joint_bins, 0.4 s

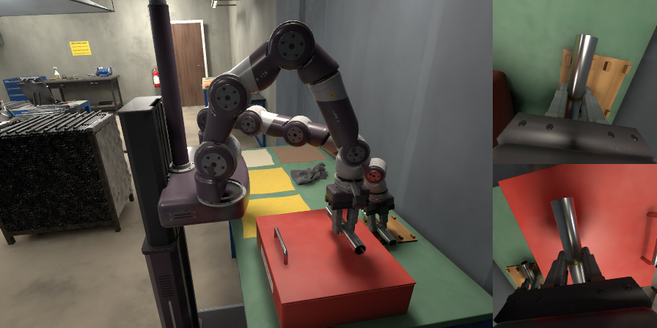R joints 14 15 26 112 1 26 -105, 375 -268 170, 0 1 -100, -100 1 0, 30. L joints -31 88 -1 34 -8 50 -56, 595 -103 25, 20 0 -98, 98 -3 20, 29. Torso joints 802. Base. Camera 57 -844 631, 11 91 -40, 99 -13 -4

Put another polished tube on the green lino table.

128 128 128 128 128 128 128 0 127 114 133 140 127 124 129 0 128 128 128 128
